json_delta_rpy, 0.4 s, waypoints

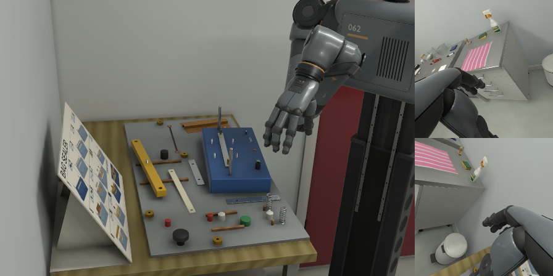R 498 -5 327, 0 0 -100, 100 0 0, 96, tips 17 -13 122, 29 106 123, 6 107 125, -18 107 121. L 392 462 316, 0 0 -100, -100 0 0, 96, tips 17 13 122, 29 -106 123, 6 -107 125, -18 -107 121. Base. Camera 1453 517 840, -70 -57 -44, -64 77 3

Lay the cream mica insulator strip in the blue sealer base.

{"right": {"position": {"x": 0.2, "y": 0.0, "z": 0.2}}, "left": {"position": {"x": 0.0, "y": 0.1, "z": 0.0}, "rotation": {"roll": 0.0, "pitch": -0.1, "yaw": 0.0}}, "base": {"forward": -2.8, "left": 0.4, "turn_left": -15.2}}
